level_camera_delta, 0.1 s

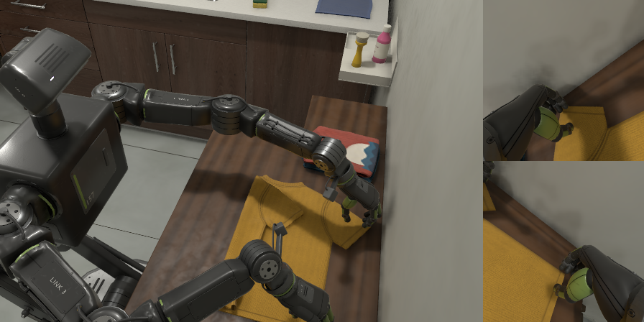R 147 892 442, 1 100 0, 97 -1 -26, 30, tips 15 24 124, 21 69 125, 4 70 126, -13 70 121, -28 72 109. L 308 897 708, -1 100 0, -97 -1 26, 30, tips 15 -24 124, 21 -69 126, 4 -69 126, -13 -70 122, -27 -72 109. Base. Camera 933, 0 70 72, 100 -1 0

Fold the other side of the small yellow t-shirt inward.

R500504501t500500500i500500500m500500500r500500500l500500500 L501504499500500500501t500500500i500500500m500500500r500500500l500500500 B500500500
